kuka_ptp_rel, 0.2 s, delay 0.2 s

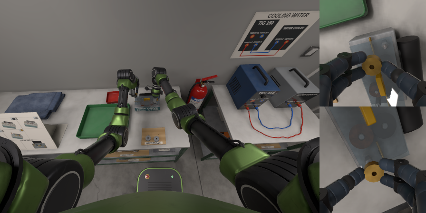R joints -21 46 46 22 -116 40, 650 26 982, 15 0 -99, 96 -26 14, 17, tips 0 -18 144, 12 16 145, -12 16 145. L joints -2 28 83 9 -77 165, 677 187 1015, -8 3 -100, 95 -30 -9, 19, tips 0 19 145, 12 -17 146, -12 -16 146. Torso joints 731. Base. Head 0 57. Camera 107 2 1723, 54 0 -84, 0 -100 0

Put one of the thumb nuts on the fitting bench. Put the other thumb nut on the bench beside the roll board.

R: PTP_REL {A1 2.24, A2 -4.33, A3 7.27, A4 4.46, A5 4.69, A6 8.94}
R: GRIP(2.1)
L: PTP_REL {A1 -0.18, A2 -6.40, A3 5.95, A4 3.11, A5 -0.50, A6 -4.27}
L: GRIP(3.5)
